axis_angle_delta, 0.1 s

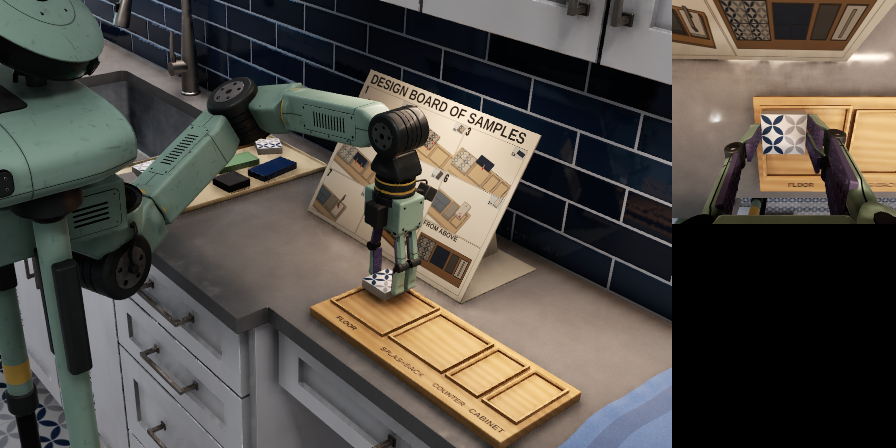R 592 -269 967, 0 0 -100, 0 -100 0, 55. Base. Camera -259 -1144 1681, 57 68 -46, 77 -63 3

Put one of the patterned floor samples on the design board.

position: 0.0 0.0 -0.5; gripper: 4.6
base: 0.0 0.0 0.0
